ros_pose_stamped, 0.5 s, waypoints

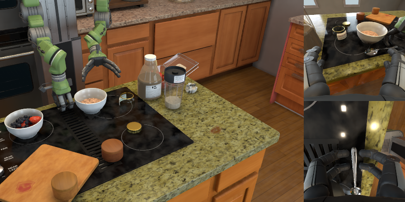R 492 -284 -3, 0 3 -100, -99 10 0, 20, tips 18 -18 130, 18 18 130, -18 18 131, -18 -18 131. L 469 -61 78, 83 -36 -42, -39 -92 0, 126, tips 18 87 138, 18 -87 139, -18 -87 139, -18 87 139. Camera 1649 -797 779, -63 57 -52, 66 75 3
right_pose: {position: {x: 0.4919, y: -0.2844, z: -0.0026}, orientation: {x: -0.670, y: 0.742, z: 0.010, w: 0.012}}
right_gripper: {position: 0.0204}
right_thumb: {thumb_x: 0.0184, thumb_y: -0.0180, thumb_z: 0.1301}
right_index: {index_x: 0.0184, index_y: 0.0184, index_z: 0.1300}
right_middle: {middle_x: -0.0184, middle_y: 0.0184, middle_z: 0.1306}
right_ring: {ring_x: -0.0184, ring_y: -0.0184, ring_z: 0.1306}
left_pose: {position: {x: 0.4688, y: -0.0610, z: 0.0784}, orientation: {x: 0.826, y: -0.169, z: 0.526, w: 0.109}}
left_gripper: {position: 0.1261}
left_thumb: {thumb_x: 0.0184, thumb_y: 0.0866, thumb_z: 0.1383}
left_index: {index_x: 0.0184, index_y: -0.0868, index_z: 0.1390}
left_middle: {middle_x: -0.0184, middle_y: -0.0869, middle_z: 0.1390}
left_ring: {ring_x: -0.0184, ring_y: 0.0870, ring_z: 0.1386}

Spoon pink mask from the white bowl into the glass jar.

right_pose: {position: {x: 0.4922, y: -0.2841, z: -0.0052}, orientation: {x: -0.670, y: 0.742, z: 0.011, w: 0.012}}
right_gripper: {position: 0.0091}
right_thumb: {thumb_x: 0.0184, thumb_y: -0.0130, thumb_z: 0.1311}
right_index: {index_x: 0.0184, index_y: 0.0118, index_z: 0.1303}
right_middle: {middle_x: -0.0184, middle_y: 0.0114, middle_z: 0.1306}
right_ring: {ring_x: -0.0184, ring_y: -0.0114, ring_z: 0.1306}
left_pose: {position: {x: 0.4689, y: -0.0613, z: 0.0784}, orientation: {x: 0.826, y: -0.169, z: 0.526, w: 0.109}}
left_thumb: {thumb_x: 0.0184, thumb_y: 0.0865, thumb_z: 0.1383}
left_index: {index_x: 0.0184, index_y: -0.0872, index_z: 0.1388}
left_middle: {middle_x: -0.0184, middle_y: -0.0872, middle_z: 0.1388}
left_ring: {ring_x: -0.0184, ring_y: 0.0872, ring_z: 0.1385}
